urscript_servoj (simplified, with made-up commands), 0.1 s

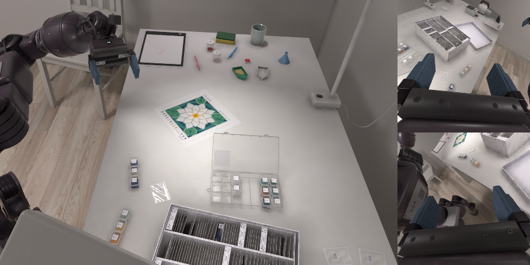R joints 79 43 -2 117 -63 85 -7, 614 -87 301, -30 90 -32, 90 17 -39, 94. L joints -39 28 101 128 -26 61 -45, 297 534 378, 90 -33 -29, -32 -94 6, 94. Torso joints 65. Camera 979 144 929, -49 51 -70, 69 72 5
right: servoj([1.3751, 0.7548, -0.0351, 2.0399, -1.1078, 1.4861, -0.1168])
right: rq_move(0)
left: servoj([-0.6850, 0.4942, 1.7587, 2.2383, -0.4588, 1.0675, -0.7922])
left: rq_move(0)
set_torso([0.065])

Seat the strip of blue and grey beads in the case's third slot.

left: rq_move(109)
